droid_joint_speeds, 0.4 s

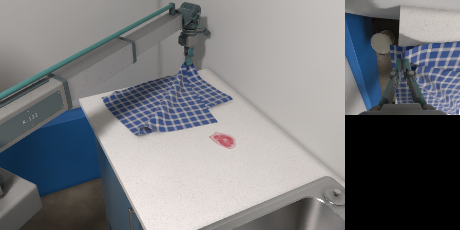R joints 6 92 282 282 0 -92 22, 1068 -111 979, 0 0 -100, -48 -88 0, 2. Torso joints 681. Base. Camera -268 -745 1726, 72 38 -58, 47 -88 1

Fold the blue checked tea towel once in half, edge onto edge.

[-0.01, -0.07, 0.004, 0.004, 0.00, 0.07, 0.01, 1.00, 0.000, 0.000, 0.000, 0.000]
